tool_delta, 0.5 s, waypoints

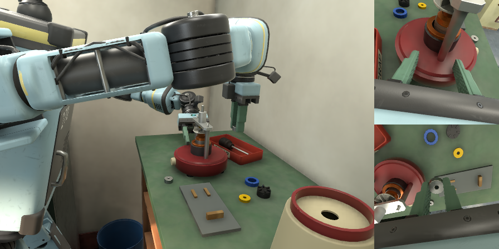R 142 213 679, 0 100 1, 27 1 -96, 22. L 47 333 871, 16 45 -88, -98 0 -18, 59. Base. Camera 399, 1 30 95, 100 -3 0

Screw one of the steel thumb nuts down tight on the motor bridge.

R483412451499500456478 L491500503501498502500 B500500500
